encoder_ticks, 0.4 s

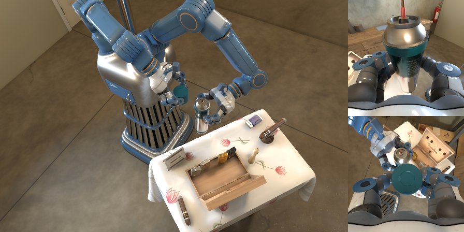R joints -61 62 10 45 9 58 49, 265 464 1271, -14 65 -74, 98 22 0, 43, tips 0 -33 115, 16 33 117, -15 33 117. L joints 75 19 -16 99 63 100 -55, 228 541 1160, 85 -46 -26, -48 -88 0, 45, tips 0 36 115, 15 -32 117, -15 -32 117. Torso joints 246. Camera 657 758 1932, -40 -33 -85, -54 84 -8
1357,2756,2159,2565,2154,2704,2609,43,0,-33,115,16,33,117,-15,33,117,2901,2261,1860,3180,2762,3181,1427,45,0,36,115,15,-32,117,-15,-32,117,246

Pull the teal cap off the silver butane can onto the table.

1328,2826,2132,2585,2152,2583,2660,29,0,-14,107,15,15,111,-15,16,112,2971,2300,1826,3060,2896,3181,1535,30,0,17,107,16,-14,110,-15,-14,110,246
